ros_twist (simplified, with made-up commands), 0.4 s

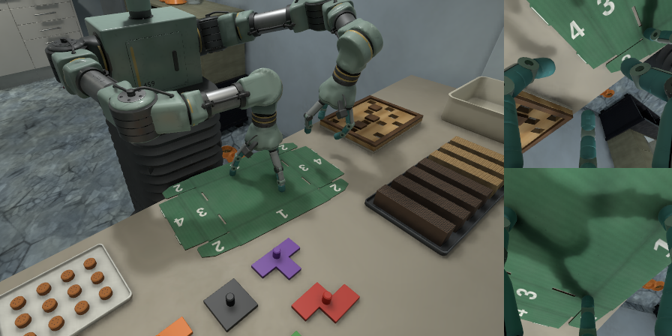R 478 102 834, 0 0 -100, -100 6 0, 142, tips 0 -83 146, 72 40 146, -71 41 147. L 513 278 928, -26 -3 -97, -17 -98 7, 76, tips 0 46 147, 40 -23 147, -40 -23 147. Base. Camera 1007 -313 1364, -64 46 -61, 59 81 -1

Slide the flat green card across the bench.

right_twist: {linear: {x: -0.145, y: 0.039, z: -0.001}, angular: {x: 0.00, y: 0.01, z: 0.24}}
right_gripper: {position: 0.142}
right_thumb: {thumb_x: 0.000, thumb_y: 0.000, thumb_z: 0.000}
right_index: {index_x: -0.002, index_y: 0.003, index_z: 0.001}
right_middle: {middle_x: 0.000, middle_y: 0.000, middle_z: 0.000}
left_twist: {linear: {x: 0.042, y: -0.201, z: -0.038}, angular: {x: -0.26, y: 0.23, z: -0.34}}
left_gripper: {position: 0.076}
left_thumb: {thumb_x: 0.000, thumb_y: 0.000, thumb_z: 0.000}
left_index: {index_x: 0.000, index_y: 0.000, index_z: 0.000}
left_middle: {middle_x: 0.000, middle_y: 0.000, middle_z: 0.000}
cmd_vel: {linear: {x: 0.000, y: 0.000}, angular: {z: 0.000}}
